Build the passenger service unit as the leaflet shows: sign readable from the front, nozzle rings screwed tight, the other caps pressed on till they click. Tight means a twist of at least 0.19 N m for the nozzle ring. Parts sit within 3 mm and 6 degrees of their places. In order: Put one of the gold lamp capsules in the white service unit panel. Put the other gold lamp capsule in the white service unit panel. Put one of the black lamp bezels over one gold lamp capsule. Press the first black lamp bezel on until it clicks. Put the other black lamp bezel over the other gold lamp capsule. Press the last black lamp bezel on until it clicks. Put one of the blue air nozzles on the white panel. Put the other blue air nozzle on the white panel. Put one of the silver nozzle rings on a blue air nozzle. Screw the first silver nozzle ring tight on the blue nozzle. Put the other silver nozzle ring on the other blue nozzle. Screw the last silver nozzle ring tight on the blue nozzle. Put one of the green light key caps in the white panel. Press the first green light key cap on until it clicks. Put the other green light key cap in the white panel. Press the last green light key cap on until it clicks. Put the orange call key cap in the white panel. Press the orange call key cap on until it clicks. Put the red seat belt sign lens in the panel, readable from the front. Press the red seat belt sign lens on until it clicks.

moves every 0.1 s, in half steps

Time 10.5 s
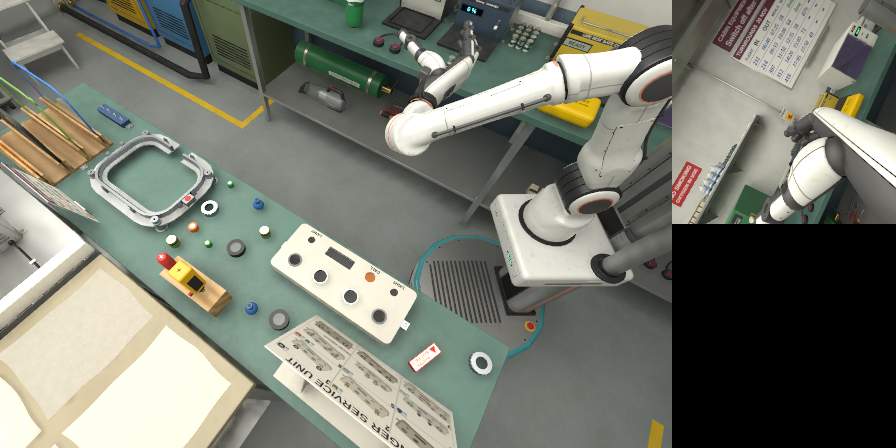C561 R561611446482482597598502519136t521485675i530648677m506649678r482650673l460647646e634585375

R502498501
Ri499500500m500498500
Ri497500500m500473498r500485502l500497502
Ri494500500m501437479r501441491l502469509
Ri493500499m502422446r502416458l509424494
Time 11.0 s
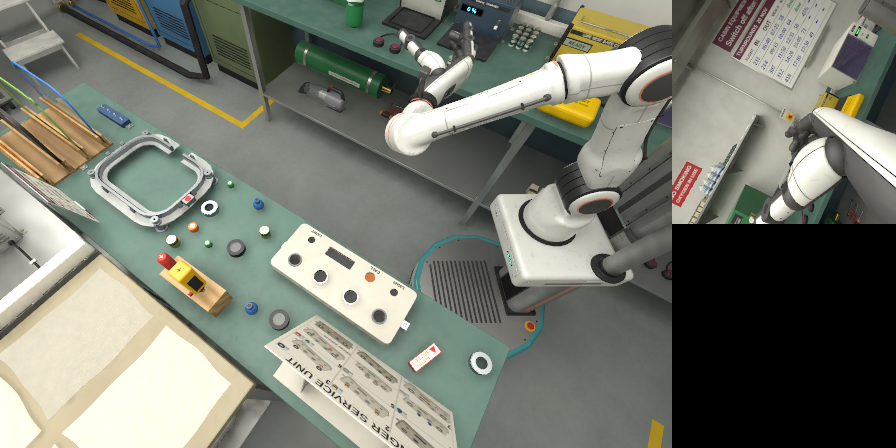C561 R561611446482482597598502519119t521485675i525648677m506601667r483609671l461627653e634585375

Rm503444439r503428424l511413455
Rm502476456r501467433l506445432
Rr501494464l502484451
Rm500498491l501501481
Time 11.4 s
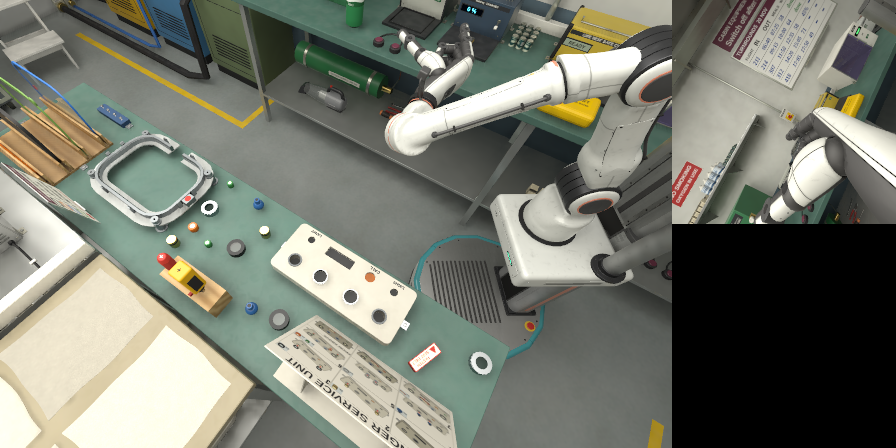C561 R561611446482482597598502519097t521484675i522643678m509562612r485557596l469555590e634585375

Rm500500493r501500497l501502495
Rl500501495 B502498503
Rl500501496 B507491512
B514482523
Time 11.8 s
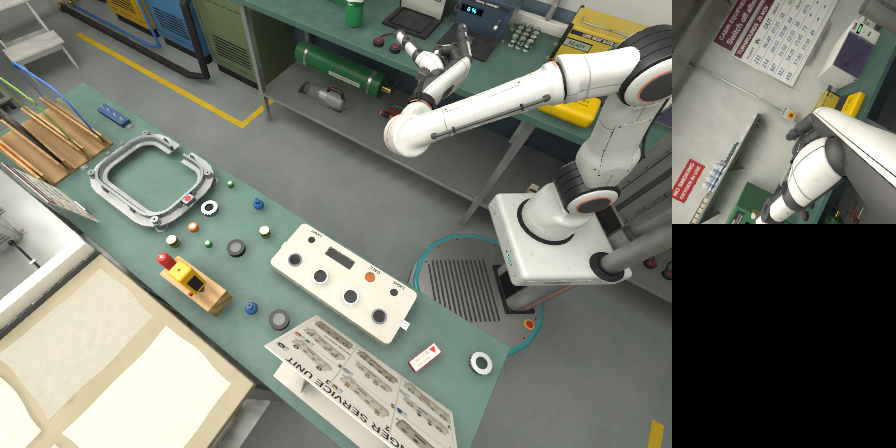C561 R559611445480482596598502520097t521484675i522643678m509562606r486557594l469556586e633585376

Rl501500499 B520473534
B526466544
B532460553
B537456560
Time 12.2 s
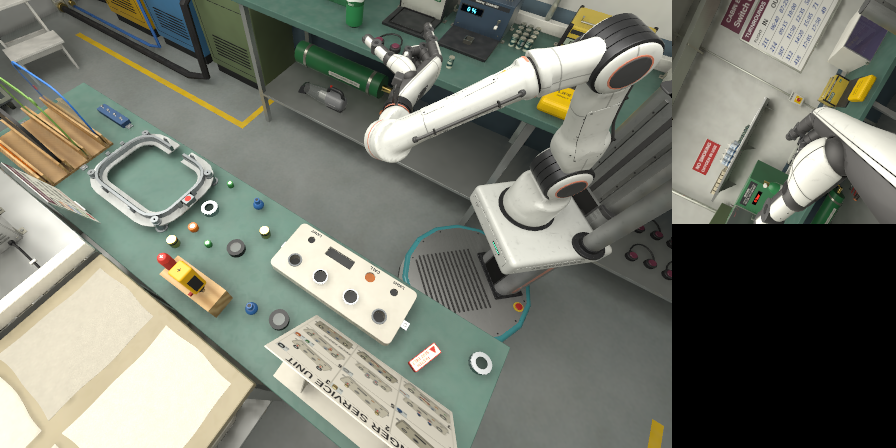C561 R539611443468482593594502533097t521484675i522643678m509562605r486557593l470556585e621585384

B540452565
B541450567
B542450568
B542451568
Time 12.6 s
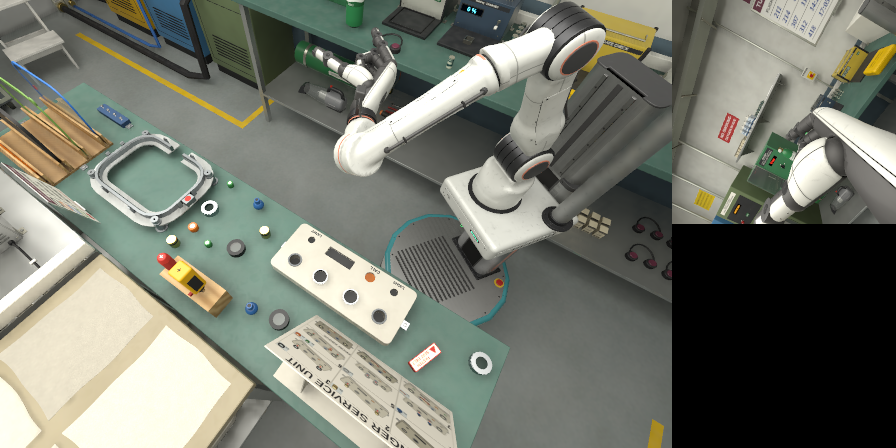C561 R505611433448482583584502554097t521484675i522643678m509562605r486557593l470556585e601585393

B539454563
B535458558
B531462552
B525468543
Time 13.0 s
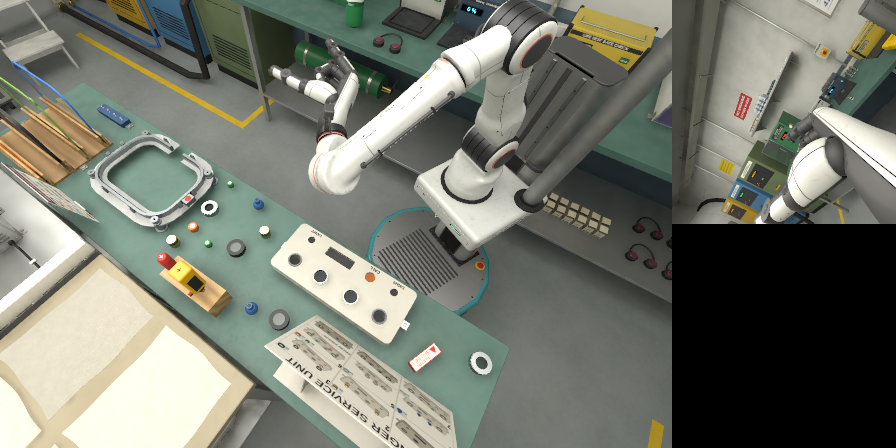C561 R482611420434482573574502567097t521484675i522643678m509562605r486557593l470556585e583585397

B519476532
B512484521
B505493510
B500494505
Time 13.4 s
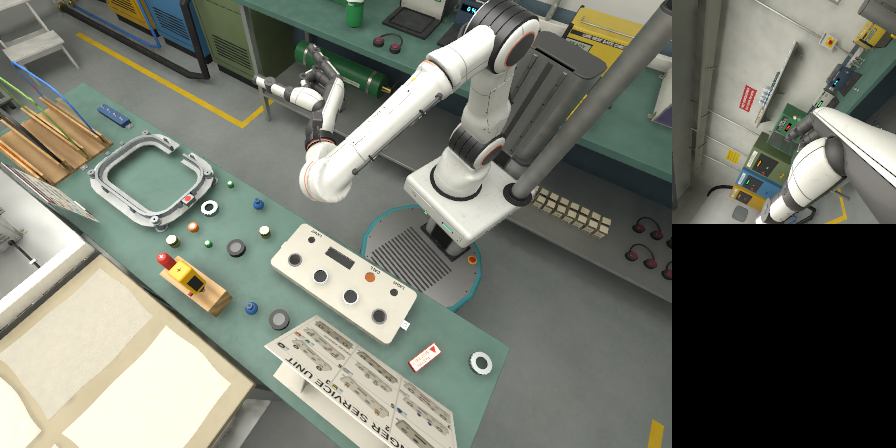C561 R475611415430482570570502571097t521484675i522643678m509562605r486557593l470556585e575585398

B498486510
B497473519
B497461526
B496451533
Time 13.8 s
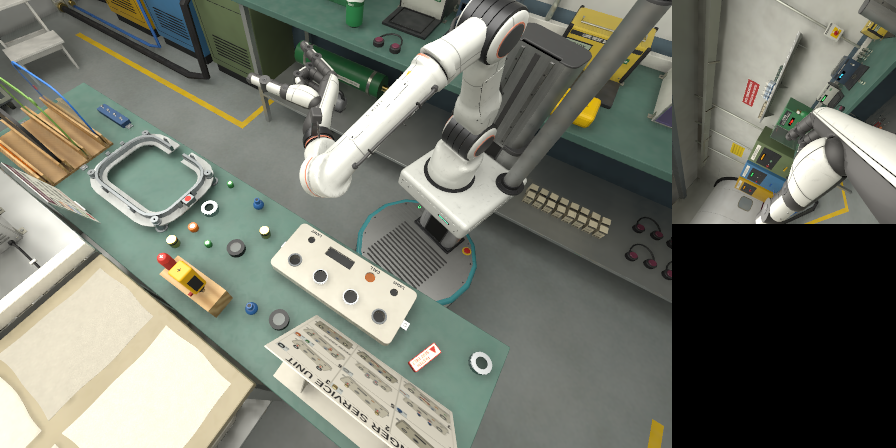C561 R470611417426482565566502575097t521484675i522643678m509562605r486557593l470556585e572585405

B496445539
B496439543
R501500503 B496437545
B495436546
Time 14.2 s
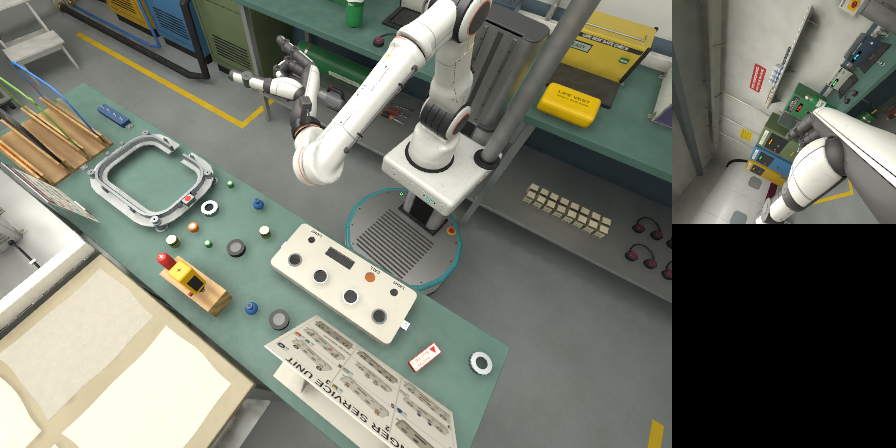C561 R457611421418482554555502584097t521484675i522643678m509562605r486557593l470556585e560585422

B495440543
B496445539
B497451535
B497460529
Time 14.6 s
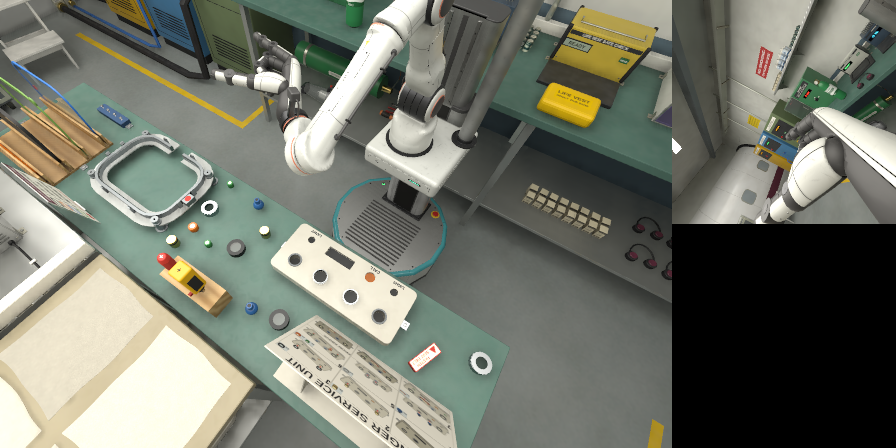C561 R446611424412482545545502589097t521484675i522643678m509562605r486557593l470556585e548585436

B497471521
B498483513
hold
hold
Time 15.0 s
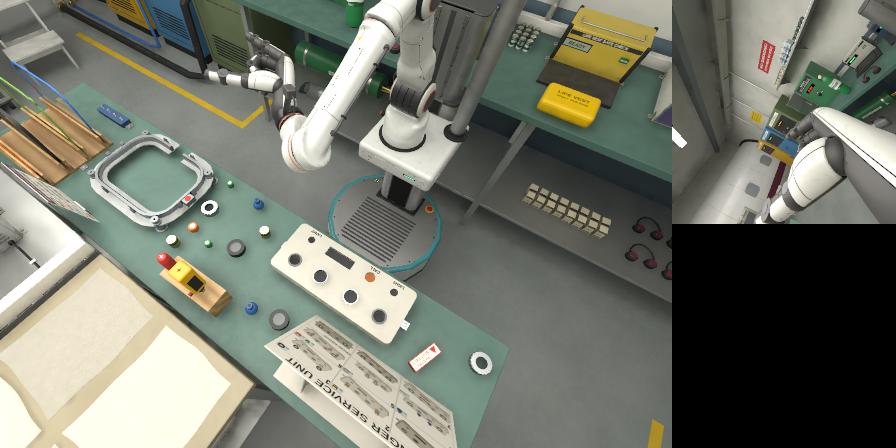C561 R443611424411482542542502591097t521484675i522643678m509562605r486557593l470556585e543585441

hold
hold
hold
R501500503
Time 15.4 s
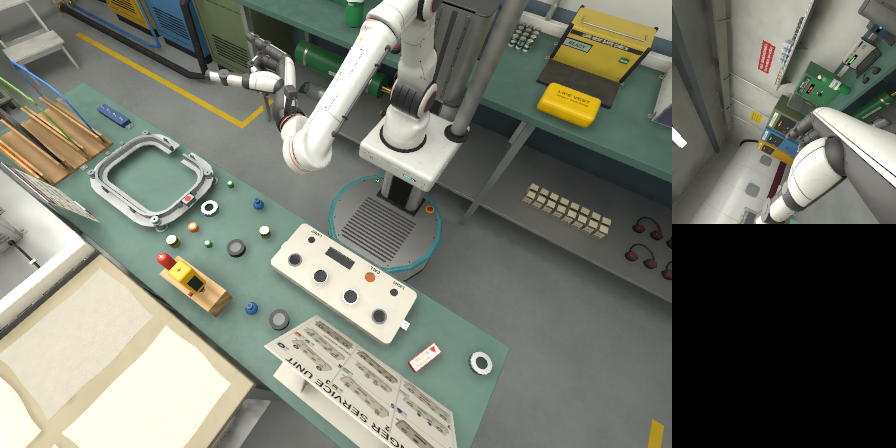C561 R443611423411482542542502591097t521484675i522643678m509562605r486557593l470556585e543585441

R501506503e500506500
R502514501e500516500
R502522501e500526500
R501530503e500534500
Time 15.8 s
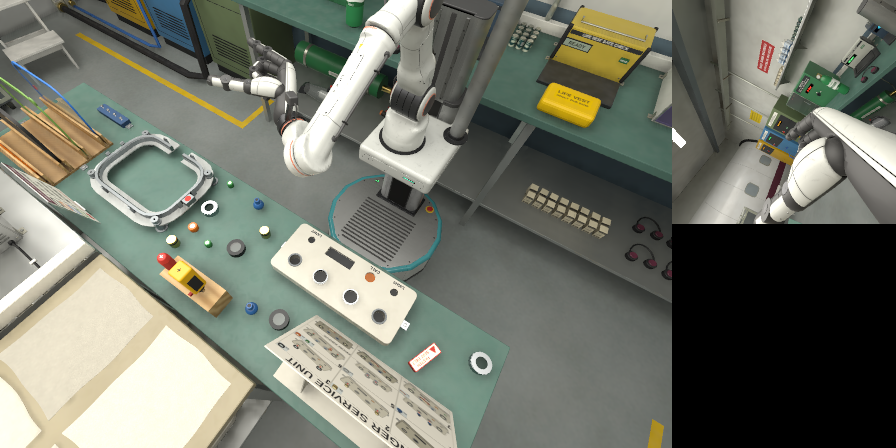C561 R443614423411482542542502591097t521484675i522643678m509562605r486557593l470556585e543588441

R501540503e500540500
R499546502e499542497
R499550502e497542496
R501544503e498540499
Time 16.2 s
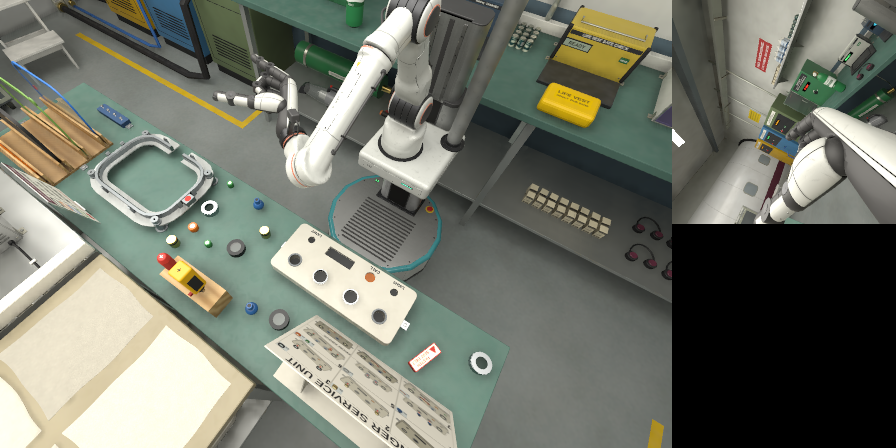C561 R443626423411482542542502591097t521484675i522643678m509562605r486557593l470556585e543597440

R502540501e500540500
R502538501e502540501
R501540503e500540500
R501536503e502540501
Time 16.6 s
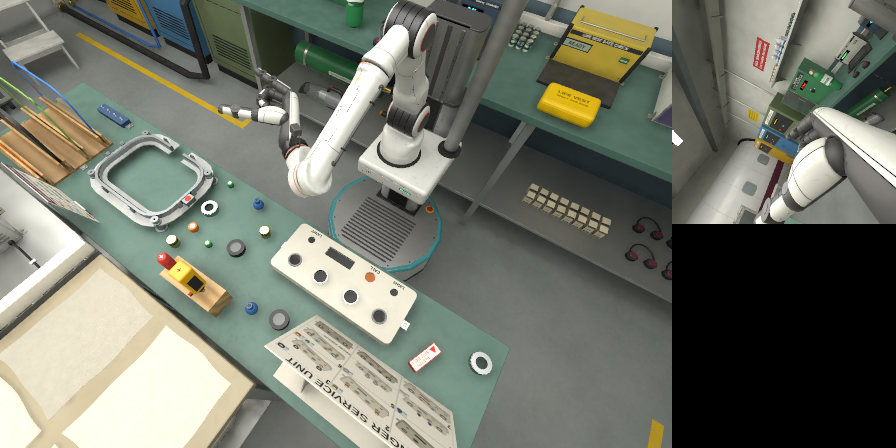C561 R443635423411482542542502591097t521484675i522643678m509562605r486557593l470556585e543606440

R501538503e502540501
R501538503e502540501
R501540503e500542500
R502542501e500542500
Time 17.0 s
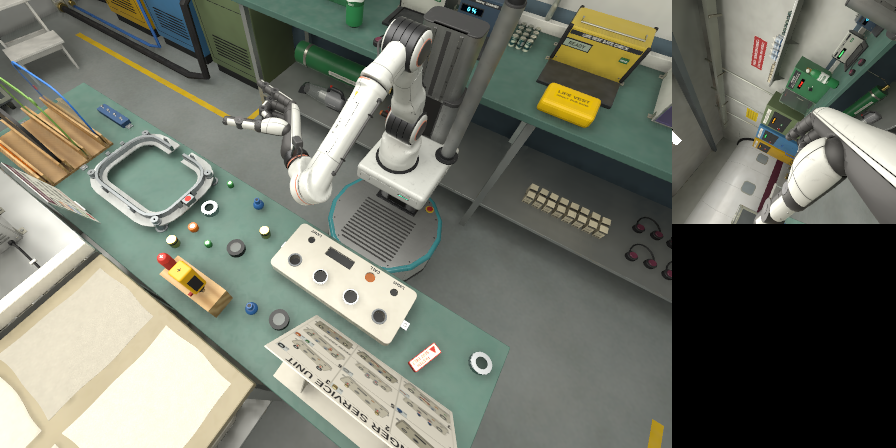C561 R443644424411482542542502591097t521484675i522643678m509562605r486557593l470556585e543615440

R502540501e500540500
R501536503e500540500
R501538503e500540500
R501538503e500540500
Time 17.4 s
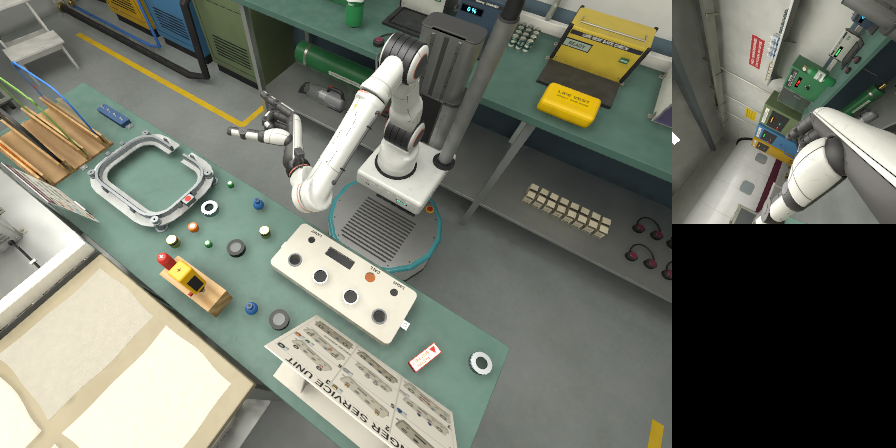C561 R443653424411482542542502591097t521484675i522643678m509562605r486557593l470556585e543624440

R500538500e500540500
R500538500e500540500
R501540503e500540500
R501540503e500540500
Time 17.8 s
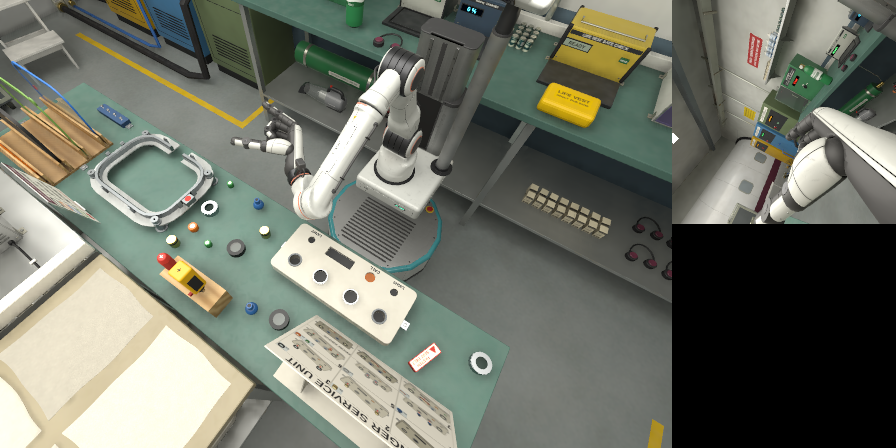C561 R443660423411482542542502591097t521484675i522643678m509562605r486557593l470556585e543632440

R501540503e500540500
R502536501e500540500
R502538501e500540500
R501538503e500540500
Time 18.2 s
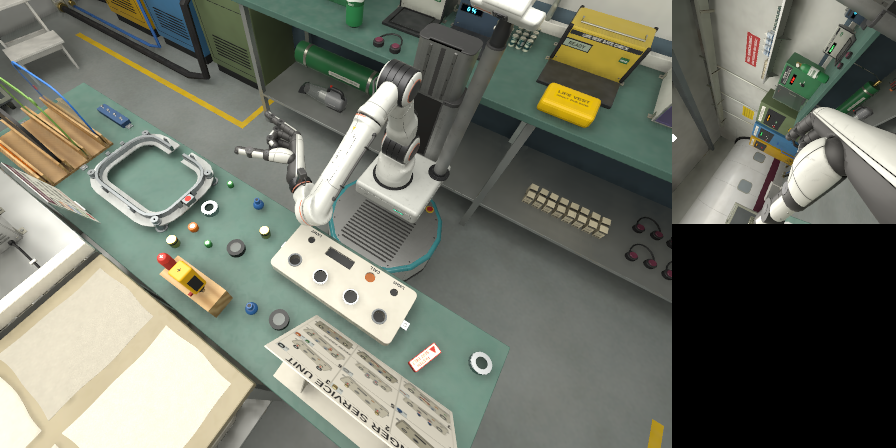C561 R443669423411482542542502591097t521484675i522643678m509562605r486557593l470556585e543641440

R499536502e502540501
R501526503e503540504
R502516501e503528504
R502506501
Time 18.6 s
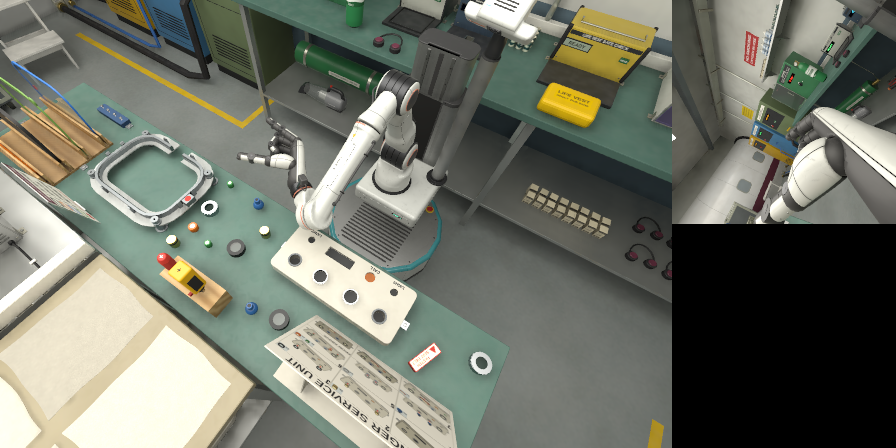C561 R443675423411482542542502591097t521484675i522643678m509562605r486557593l470556585e543649441

hold
hold
R499502502
hold
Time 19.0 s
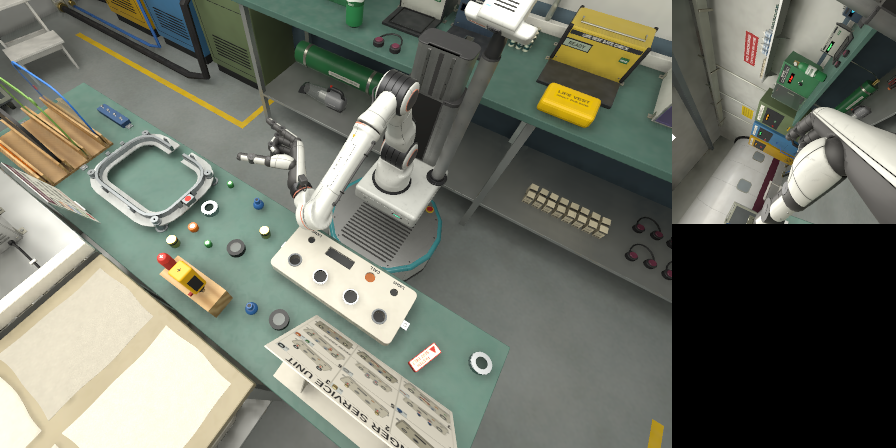C561 R443676423411482542542502591097t521484675i522643678m509562605r486557593l470556585e543649441

Rt500501500i499501500
R503498504502500496500t500506501i499495500
R504498506502498492500t500511501i500490500
R503496511504496484500t500515501i500488500
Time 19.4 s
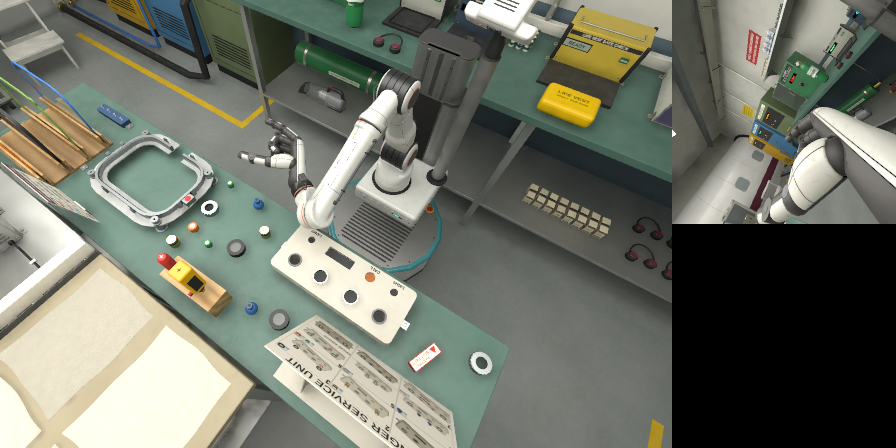C561 R443676424410486541541499591084t522493676i521635678m509562605r486557593l470556585e544649442

R503494513505494478500t500514501i500489500
R500490509503492472500t500513500i500488500
R497488505503488468500t500512500i500488500
R495486502502486465500t500511500i500489500
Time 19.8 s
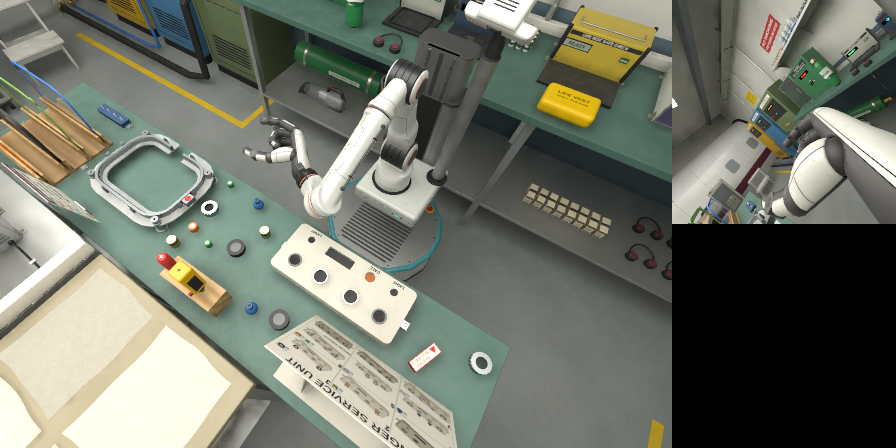C561 R442675425406505534533488594060t522509677i521620678m509562605r486557593l470556585e550646449

R491486495499484466500t500511500i500488500
R489488490498480468500t500510500i500488500
R489488486498478470500t500509500i500488500
R492490480497476471500t500510500i500495500
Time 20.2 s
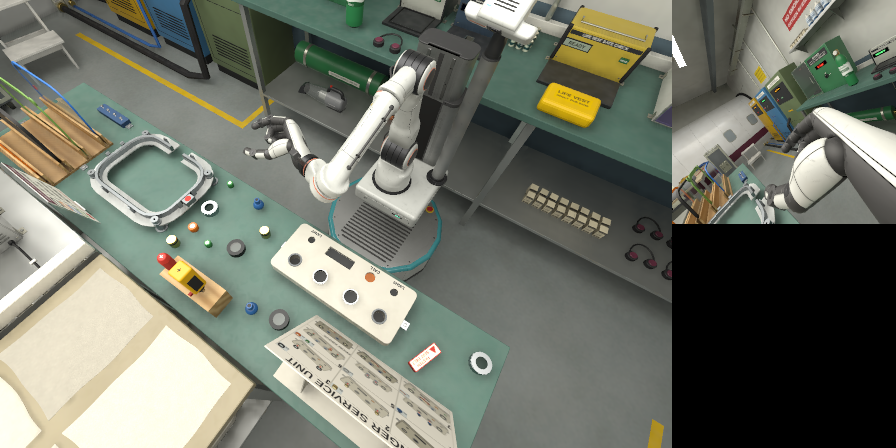C561 R440674422406525522518483597043t522520677i521607678m509562605r486557593l470556585e556644457

R493494474497474471500t500509500i500496500
R495498470498472474500t500506499i500491499m500500499r500500499l500500499
R497500467497470476500t500499500i500499500m500500501r500500501
R500506464498468477500t500501500i500498500m500500501r500500501
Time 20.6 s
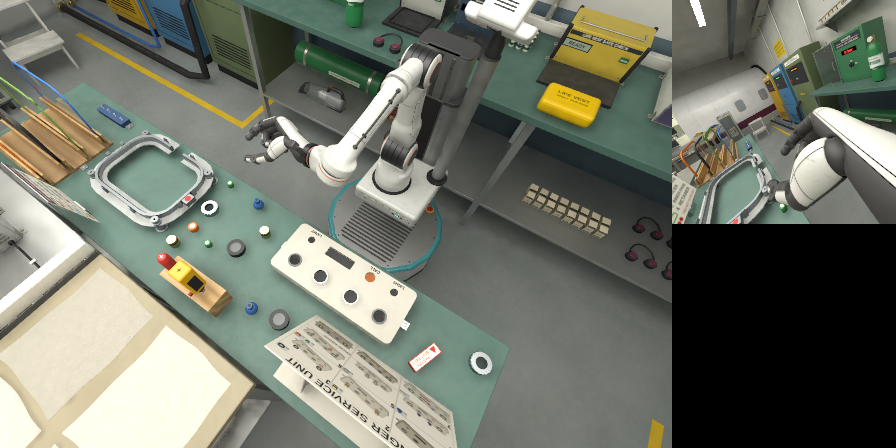C561 R439675413411546500492484598033t522527676i522602678m509562605r486557593l470556584e561644463

R503510463500468478500i500503500m500500501
R508516462500468478500t500503500l501500500
R512522459499468479500
R515528458501466480500
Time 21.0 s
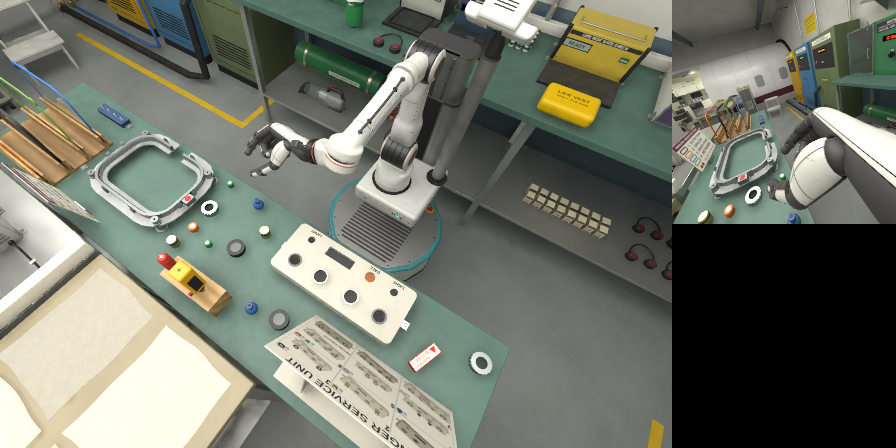C561 R441680403422560481467487594032t522530677i522603678m509562606r486557594l470556584e565644469

R519532458501466480500
R524540458500466482500
R528544458502466483500
R533550458502466483500
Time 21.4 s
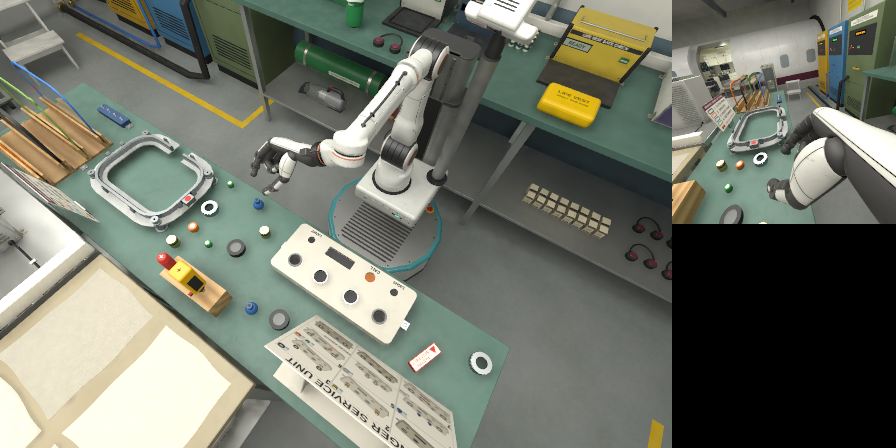C561 R447690393438569464443492582031t522530677i522603678m509562606r486557594l470556584e568645474

R537556458502464483500
R536554465501468485500
R534548473500472487500
R528536481501480489500
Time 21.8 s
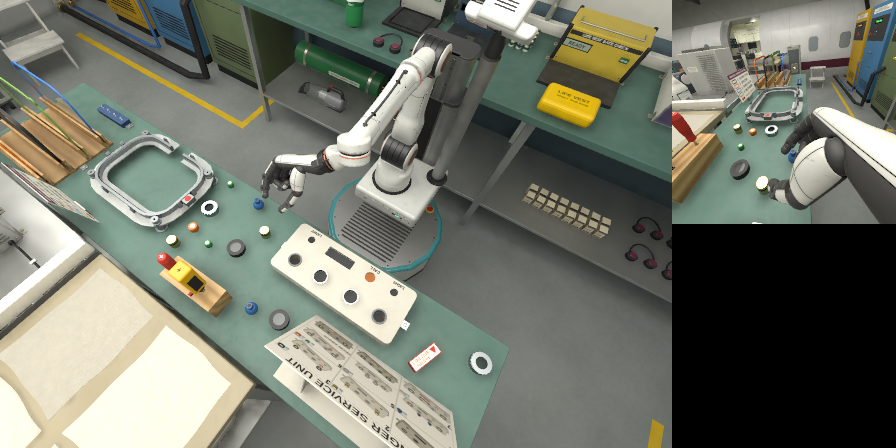C561 R455700385453575453427497569031t522530677i522603678m509562606r486557594l470556584e571646478

R520526488500486491500
R510516494
R503506499
hold
hold
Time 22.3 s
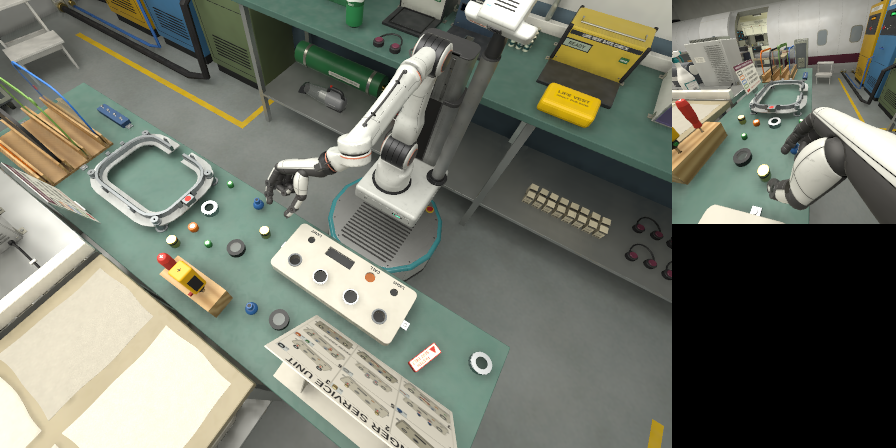C561 R458704383459577451423500564031t522530677i522603678m509562606r486557594l470556584e572646479

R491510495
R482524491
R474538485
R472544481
